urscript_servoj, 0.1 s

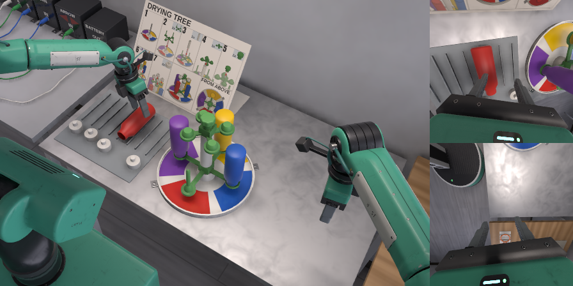R joints 137 57 -125 110 -66 89 125, 512 -331 331, -1 -1 -100, 99 17 -1, 60. L joints 99 50 -115 84 -68 66 9, 655 323 110, -1 -25 -97, -30 -92 24, 61. Torso joints 583. Base. Camera -48 -359 1141, 54 31 -78, 54 -84 4
servoj([2.3960, 1.0000, -2.1849, 1.9275, -1.1519, 1.5501, 2.1898]) # right
rq_move(115) # right
servoj([1.7329, 0.8695, -2.0050, 1.4646, -1.1912, 1.1539, 0.1638]) # left
rq_move(114) # left
set_torso([0.583])
set_base([0.000, 0.000, 0.0000])

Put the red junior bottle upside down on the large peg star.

servoj([2.3956, 1.0002, -2.1850, 1.9279, -1.1525, 1.5491, 2.1898]) # right
servoj([1.7404, 0.8039, -2.0467, 1.3861, -1.1879, 1.2360, 0.2643]) # left
set_base([0.000, 0.000, 0.0001])
